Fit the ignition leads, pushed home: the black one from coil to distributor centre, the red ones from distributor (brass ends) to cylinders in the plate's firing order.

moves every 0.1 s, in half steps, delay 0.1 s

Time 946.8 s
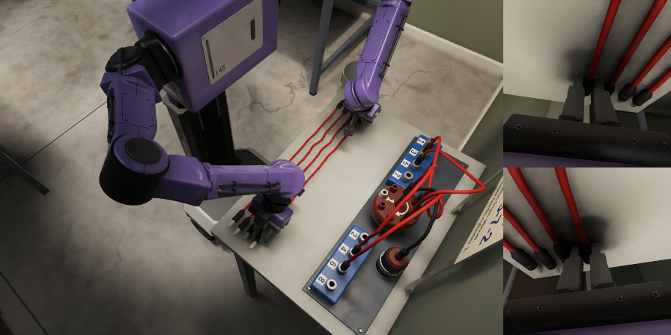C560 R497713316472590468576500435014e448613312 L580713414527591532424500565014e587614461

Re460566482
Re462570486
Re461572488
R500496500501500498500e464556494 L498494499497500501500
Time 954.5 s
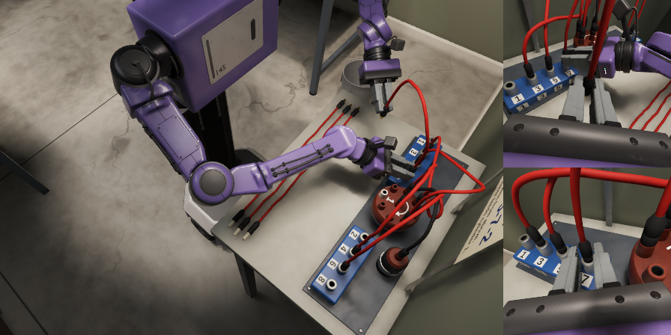C560 R596693353589542484482500402021e471660329 L581672387507542410400500492014e571630518

R401472505501492510500 L491502467500492500500
R369468497503484524500 L485502444500488500500
R348470482503474540500 L480500425501484498500
R336478467500464557500e389388420 L477500410500482500500
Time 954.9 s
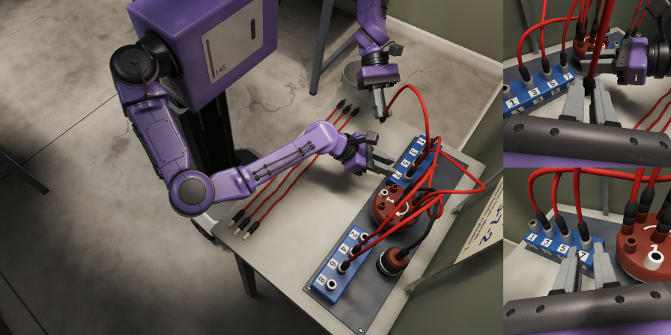C560 R581688354587549488487500401021e462656321 L579673381511543410401500488014e575628513

R331486455500454571500e393378437 L473498403498480499500
R331494446494448581500e406382455 L473498403497478501500
R331498442491444586500 L472498405498478499500
R332502440483440589500 L474498406498480499500
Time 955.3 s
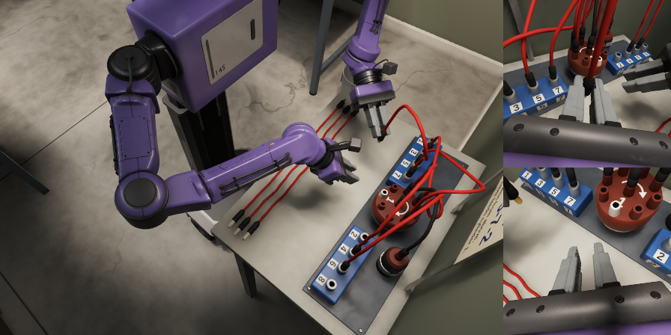C560 R554687346563577504510497401021e445638310 L575673366521543412403500477014e585628495

R332506440479438589500 L476500407500480500500
R333512438470438588500 L478502408500482500500
R334520436463440584500 L484504404500482500500
R337528435456442581500 L491506399500484500500
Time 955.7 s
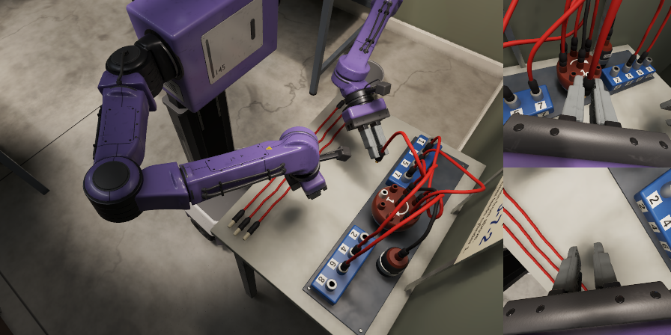C560 R531688338524597508539498408021e438623309 L571673353529543414405500468014e589628474

R345538438453446572500 L501510394500486500500
R363546443453452561500 L515514390500490500500
R387552452458462548500e518476508 L525520393500492500500
R419550465467472535500 L531522405
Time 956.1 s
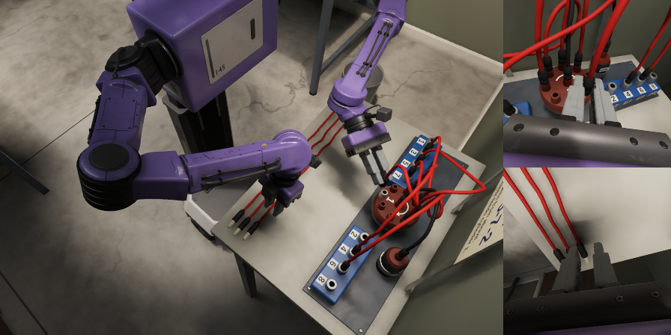C560 R503695328482597482568499427021e439613310 L571674333536543417408500460014e587629454

R446542477479482522500 L530520425
R470530488488490514500 L523516449
R487520495 L517512468
L509506484
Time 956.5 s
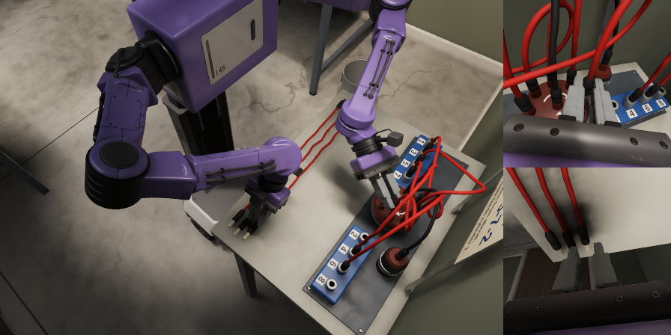C560 R495701324473591469576500434021e442612310 L575678321538543418409500458014e583632443

hold
R500502500 L501502498
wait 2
L502506501
L502512501
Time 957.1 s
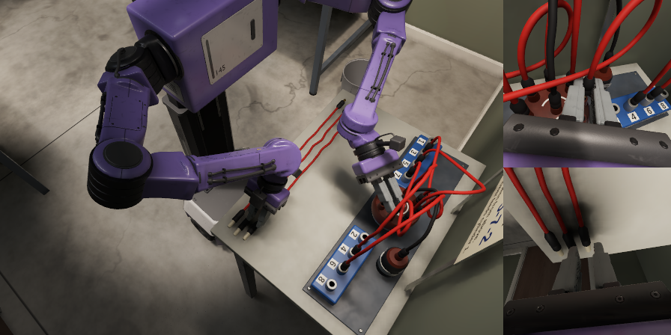C560 R494702324472591468576500435021e443613310 L576678320538542418409500458014e583633441

L502520501
L502526501
L503538499504500502500
L504548500509500505500
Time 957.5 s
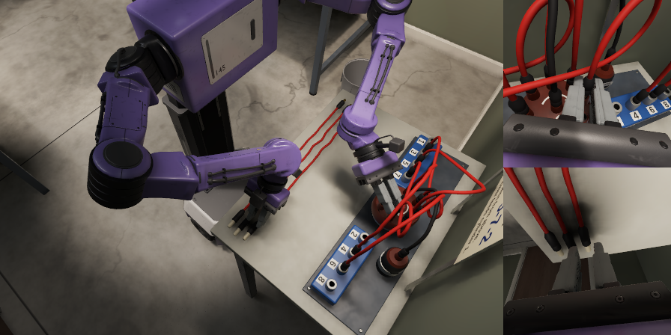C560 R494702324472591468576500435021e443613310 L576680320538543418409500458014e583634441

R500500500 L505552498511498506500
L507554499511498506500
L507550499
L507546499
